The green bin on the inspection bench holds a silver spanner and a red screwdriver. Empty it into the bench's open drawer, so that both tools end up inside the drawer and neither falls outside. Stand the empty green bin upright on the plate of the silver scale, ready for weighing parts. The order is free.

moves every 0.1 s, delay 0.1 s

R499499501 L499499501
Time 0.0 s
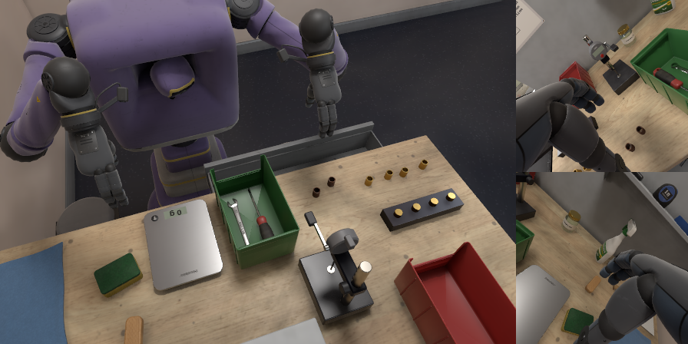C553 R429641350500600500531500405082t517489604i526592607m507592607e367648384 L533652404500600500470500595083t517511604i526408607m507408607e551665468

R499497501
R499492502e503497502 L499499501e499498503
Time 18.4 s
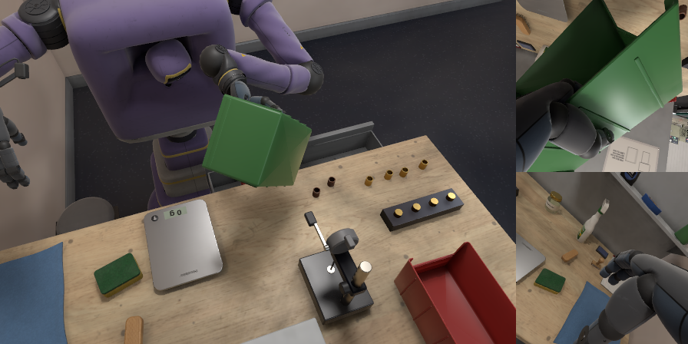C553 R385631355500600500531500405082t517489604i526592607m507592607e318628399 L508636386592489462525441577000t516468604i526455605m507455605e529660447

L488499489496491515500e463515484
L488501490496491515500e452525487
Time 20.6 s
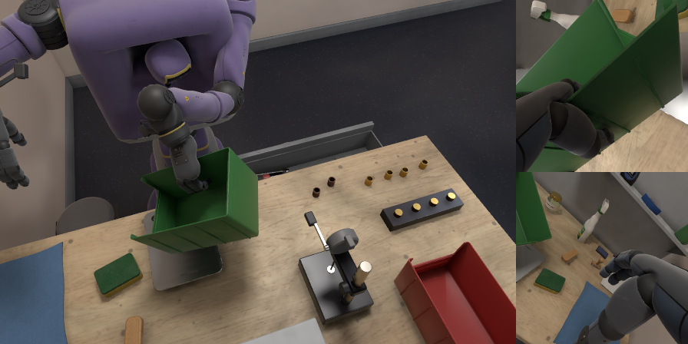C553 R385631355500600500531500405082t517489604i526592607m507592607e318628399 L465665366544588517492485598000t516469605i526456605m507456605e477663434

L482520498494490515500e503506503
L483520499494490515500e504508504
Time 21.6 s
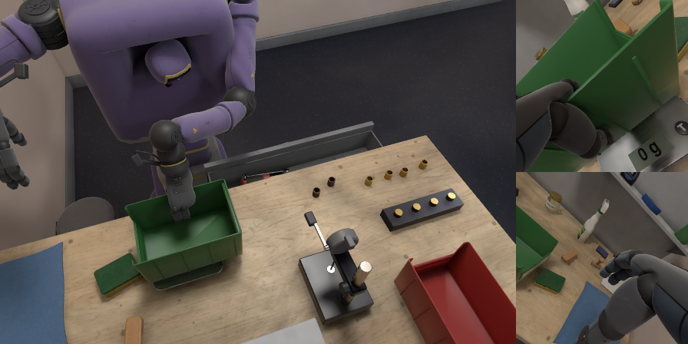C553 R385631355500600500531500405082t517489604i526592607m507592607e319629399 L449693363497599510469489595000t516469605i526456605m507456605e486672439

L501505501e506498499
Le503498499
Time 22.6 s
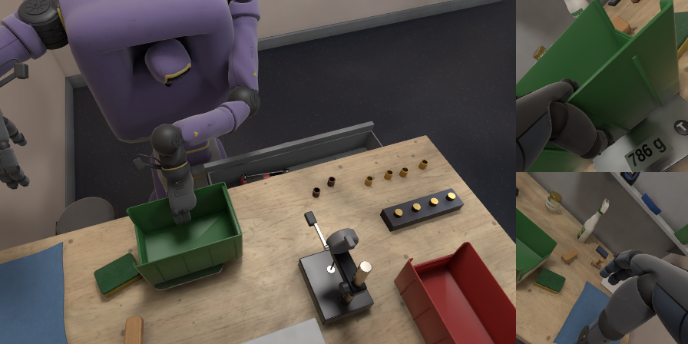C553 R385631355500600500531500405082t517489604i526592607m507592607e318628399 L449694363497600509469490595000t516470605i526454606m507454606e488672439

Lt500506500i500491500m500491500
Lt500506500i500492501m500492501
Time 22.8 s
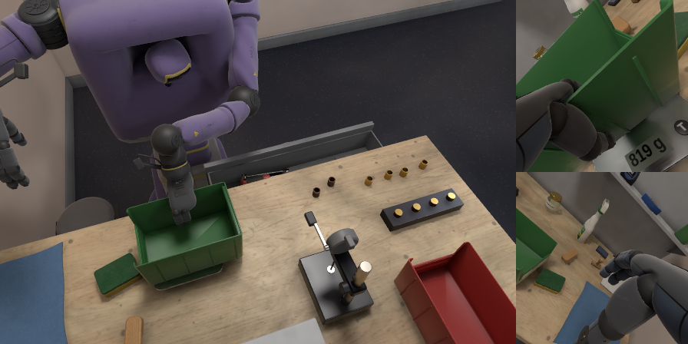C553 R385631355500600500531500405082t517489604i526592607m507592607e318628399 L449694363497600509469490595008t516474605i526450605m507450605e488672439

L501501502t500505501
L501499502t501509501i500493501m500493501
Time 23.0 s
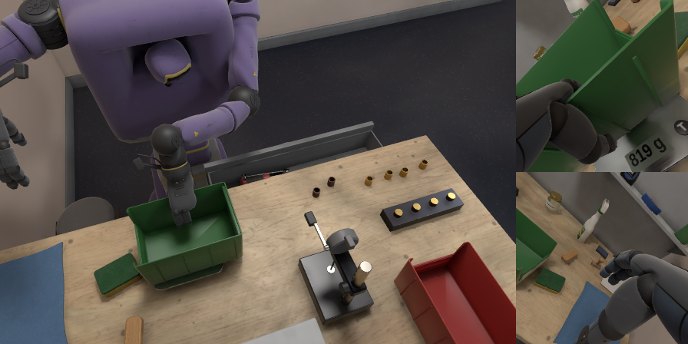C553 R385631355500600500531500405082t517489604i526592607m507592607e318628399 L449694363497600509469490595015t516476605i526446606m507446606e488671439

L501489502t501522499i500482500m500482500e504493494
L501476501t501536497i500473501m500474501e509484488
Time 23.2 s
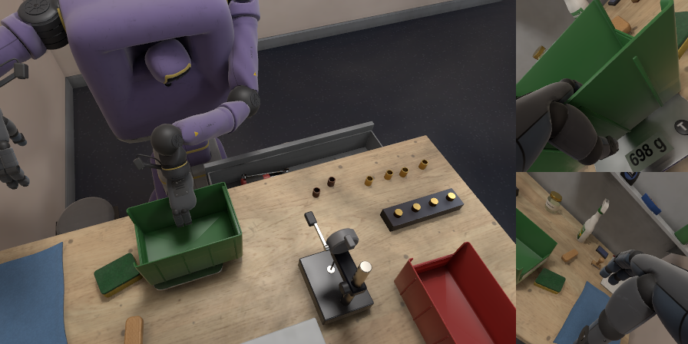C553 R385631355500600500531500405082t517489604i526592607m507592607e319629399 L449693363497599510469490595029t517484606i526440607m507440607e489670438

L501462501t501538493i500469500m500474501e513473483
L500453502t500518497m500478499e515463481
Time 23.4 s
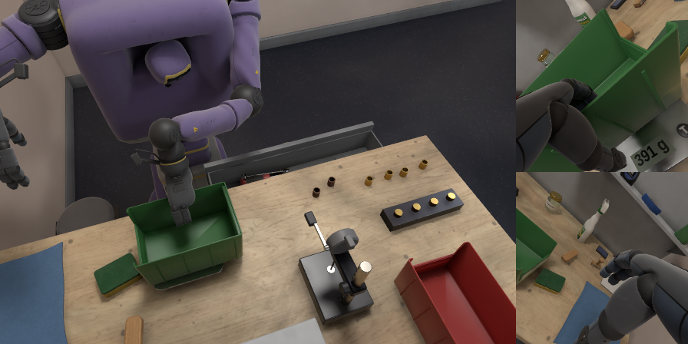C553 R385631355500600500531500405082t517489604i526592607m507592607e319629399 L449688363497600509469490595061t517503606i526426607m507426607e490668437

L501448503t500503499i500487499m500487499e516458481
L504448504t499495502e516456483
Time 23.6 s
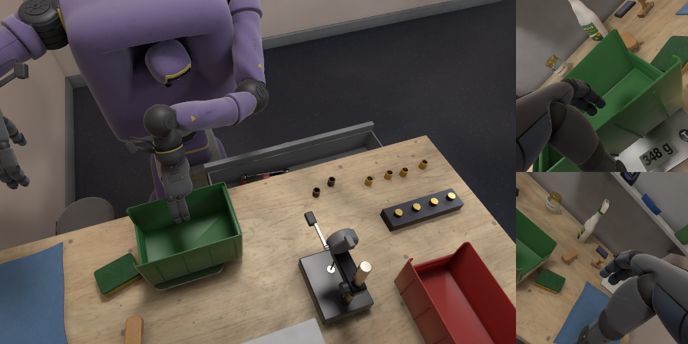C553 R385630355500600500531500405082t517489604i526592607m507592607e319628399 L449677363497600509469490595083t517516602i526412607m507412607e493661433

L509452509e521458488
L513458516e526462494
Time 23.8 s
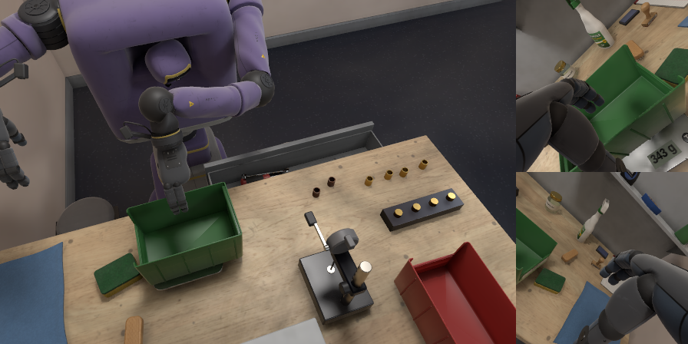C553 R385631355500600500531500405082t517489604i526592607m507592607e318629399 L451664365498600509469490595083t517512604i526408607m507408607e500647428

L516472520e527474500
L516486520e524487504
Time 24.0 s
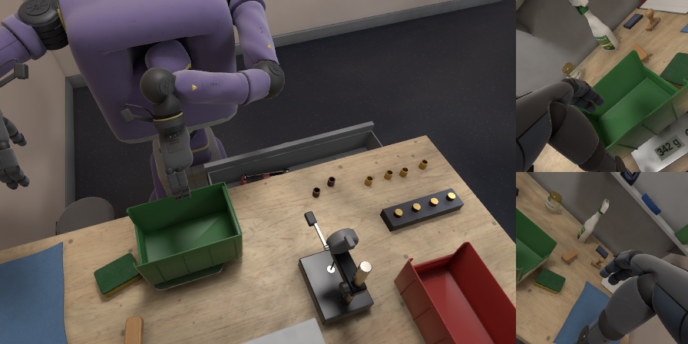C553 R385631355500600500531500405082t517489604i526592607m507592607e319629399 L453658368498600509469490595083t516511604i526408607m507408607e503643428

L510495514e515495504
hold
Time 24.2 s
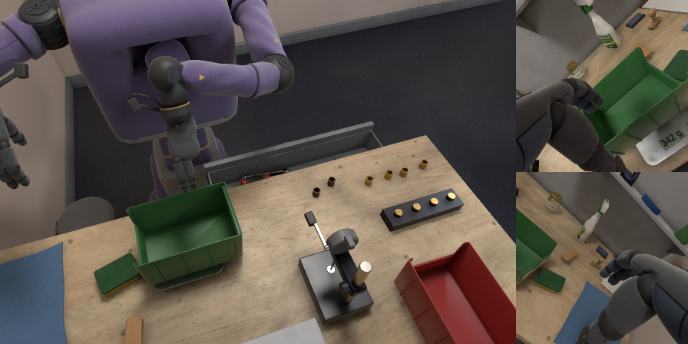C553 R385631355500600500531500405082t517489604i526592607m507592607e318628399 L457656372497600509469490595083t516511604i526408607m507408607e510639429

hold
hold
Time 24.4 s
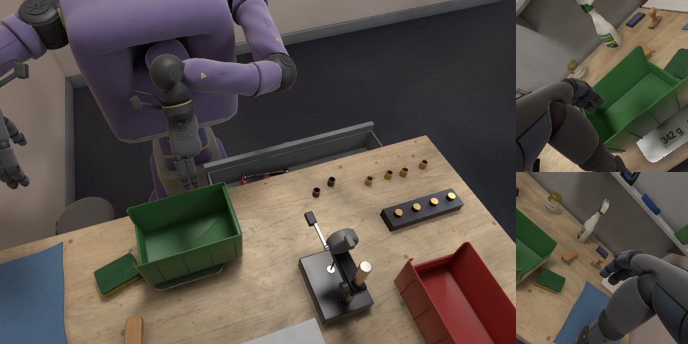C553 R385631355500600500531500405082t517489604i526592607m507592607e318628399 L457656372497600510469490595083t516511604i526408607m507408607e510639429

L501498501
hold
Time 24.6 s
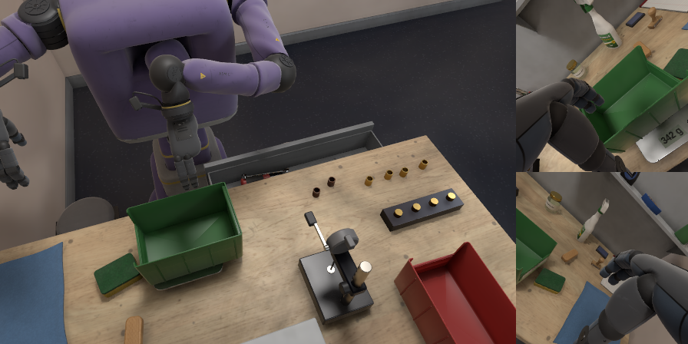C553 R385631355500600500531500405082t517489604i526592607m507592607e318628399 L457656372497599510469490595083t516511604i526408607m507408607e510639429

L502498501
L502498501
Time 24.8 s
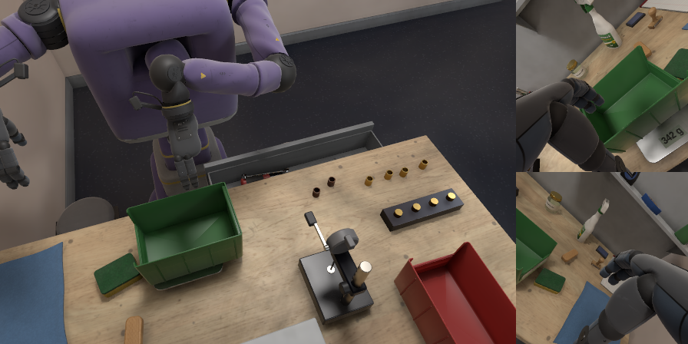C553 R385631355500600500531500405082t517489604i526592607m507592607e318628399 L457656372497599510469490595083t516511604i526408607m507408607e510639429

hold
hold
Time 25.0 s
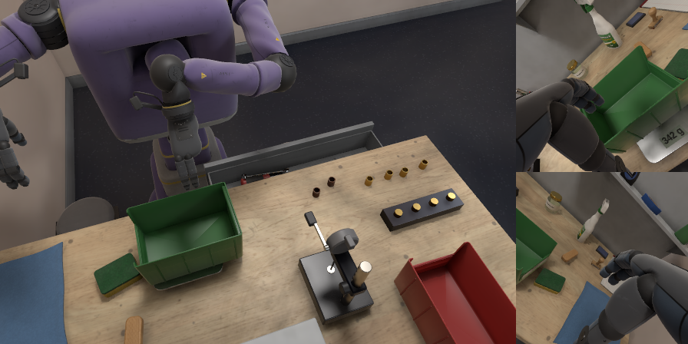C553 R385631355500600500531500405082t517489604i526592607m507592607e318628399 L457656372497599510469490595083t516511604i526408607m507408607e510639429

hold
hold
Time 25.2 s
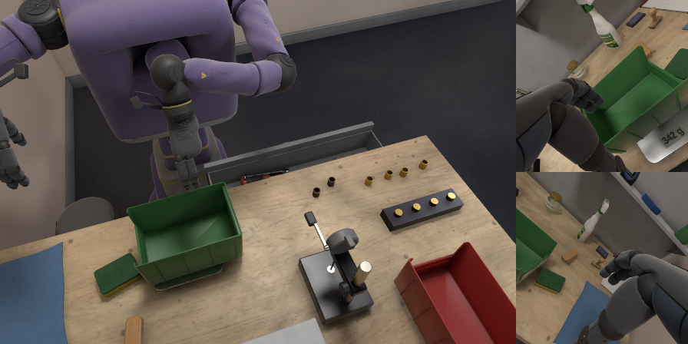C553 R385631355500600500531500405082t517489604i526592607m507592607e318628399 L457656372497599510469490595083t516511604i526408607m507408607e510639429

L501499502
hold
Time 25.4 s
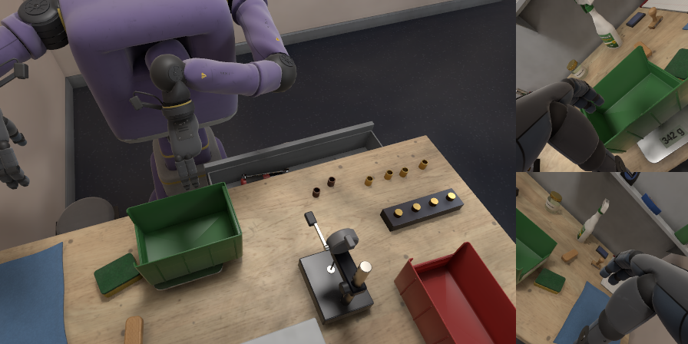C553 R385631355500600500531500405082t517489604i526592607m507592607e318628399 L457656372497599510469490595083t516511604i526408607m507408607e510639429

hold
hold
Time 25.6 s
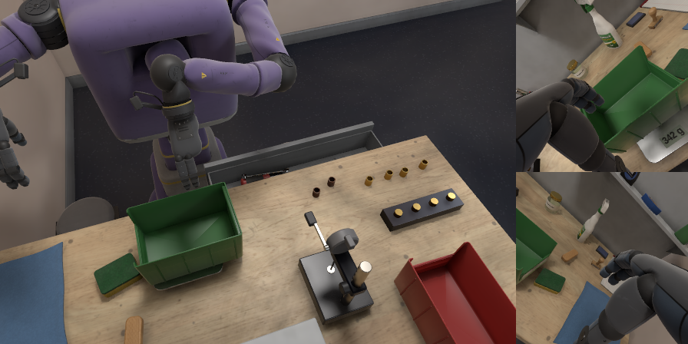C553 R385631355500600500531500405082t517489604i526592607m507592607e318628399 L457656372497599510469490595083t516511604i526408607m507408607e510639429

done
